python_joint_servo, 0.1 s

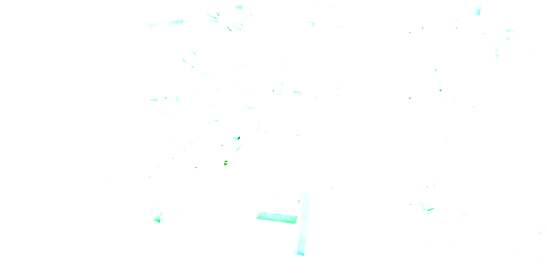R joints 112 27 -90 96 -69 98 -109, 431 -89 179, 0 0 -100, 0 -100 0, 128. L joints 116 77 -90 123 108 -107 -15, 336 336 159, 1 0 -100, -90 -44 -1, 13. Torso joints 299. Base. Camera -231 837 403, 73 -58 -36, -62 -79 1
right.servo_j([1.950, 0.465, -1.566, 1.671, -1.212, 1.708, -1.909])
right.gripper.move(0.128)
left.servo_j([2.017, 1.337, -1.577, 2.141, 1.891, -1.866, -0.259])
left.gripper.move(0.013)
torso.move(0.299)
base.move(0.000, 0.000, 0.000)

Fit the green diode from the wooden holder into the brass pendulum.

left.servo_j([1.947, 1.369, -1.605, 2.187, 1.830, -1.793, -0.263])
left.gripper.move(0.010)
